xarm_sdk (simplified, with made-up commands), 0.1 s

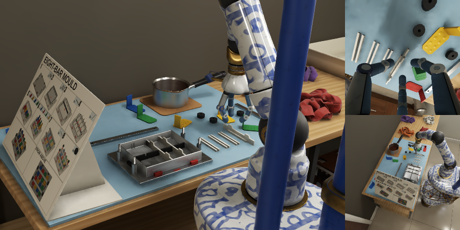R 430 -195 66, 0 -1 -100, 0 -100 1, 42, tips 0 -29 146, 25 14 147, -25 14 147. Base. Camera -595 789 701, 74 -53 -41, -57 -82 4
arm.set_servo_cartesian([430.4, -194.7, 66.2, 179.5, 0.1, 0.0])
arm.set_gripper_position(252)
arm.move_thumb(0.0, -29.3, 146.3)
arm.move_index(25.0, 14.5, 146.5)
arm.move_middle(-25.1, 14.4, 146.5)
base.move(0.0, 0.0, 0.0)

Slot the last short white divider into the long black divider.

arm.set_servo_cartesian([433.3, -194.6, 49.2, 179.5, 0.0, 0.0])
arm.set_gripper_position(205)
arm.move_thumb(0.0, -26.1, 146.3)
arm.move_index(21.7, 12.2, 146.5)
arm.move_middle(-21.8, 12.8, 146.5)
base.move(0.0, -0.1, 0.0)
